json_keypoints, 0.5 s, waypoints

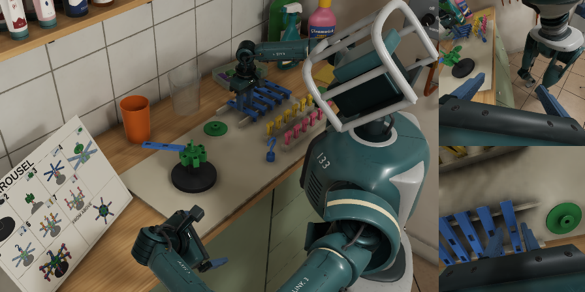R 408 -547 61, 0 -1 -100, 50 87 -1, 38. L 348 174 185, -37 -71 -59, -65 66 -38, 110. Base. Camera 138 927 1091, 19 -75 -63, -97 -24 0
{"right": {"points": [407.6, -546.2, 181.2, 393.5, -572.3, 61.4, 422.2, -522.1, 61.0]}, "left": {"points": [392.3, 259.1, 256.0, 305.3, 216.2, 159.9, 390.1, 130.9, 209.3]}, "base": [0.0, 0.0, 0.000]}

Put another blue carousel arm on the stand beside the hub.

{"right": {"points": [409.2, -545.4, 163.0, 395.0, -571.6, 43.2, 423.3, -521.3, 42.8]}, "left": {"points": [392.4, 259.0, 255.9, 305.5, 216.1, 159.9, 390.3, 130.8, 209.2]}}
